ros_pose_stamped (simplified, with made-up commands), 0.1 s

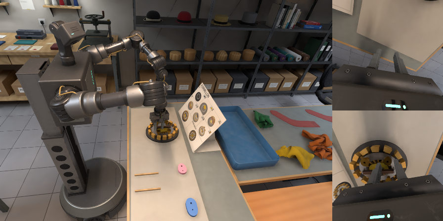R 511 -126 98, 0 0 -100, -99 -15 0, 35. L 569 180 126, 0 0 -100, -99 -17 0, 35. Base. Camera 328 -964 904, 20 77 -61, 98 -20 7
right_pose: {position: {x: 0.5106, y: -0.1256, z: 0.0981}, orientation: {x: 0.758, y: -0.652, z: 0.001, w: 0.001}}
right_gripper: {position: 0.0351}
left_pose: {position: {x: 0.5690, y: 0.1796, z: 0.1262}, orientation: {x: 0.765, y: -0.644, z: 0.000, w: 0.000}}
left_gripper: {position: 0.0352}
base: {forward: 0.0000, left: 0.0000, turn_left: 0.000}

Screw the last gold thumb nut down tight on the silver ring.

right_pose: {position: {x: 0.5108, y: -0.1256, z: 0.0790}, orientation: {x: 0.758, y: -0.652, z: 0.001, w: 0.002}}
left_pose: {position: {x: 0.5692, y: 0.1796, z: 0.1261}, orientation: {x: 0.765, y: -0.644, z: 0.000, w: 0.000}}
base: {forward: 0.0002, left: 0.0000, turn_left: 0.000}
